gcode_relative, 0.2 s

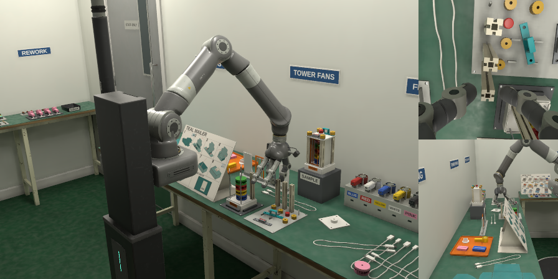R 574 -98 136, -5 0 -100, -100 -4 5, 29, tips 0 -27 176, 30 125 157, 0 25 178, -30 124 157. Base. Camera -709 -1259 881, 59 75 -31, 78 -63 -4

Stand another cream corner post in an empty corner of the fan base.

G91 G1 X0.2 Y0.3 Z-2.2
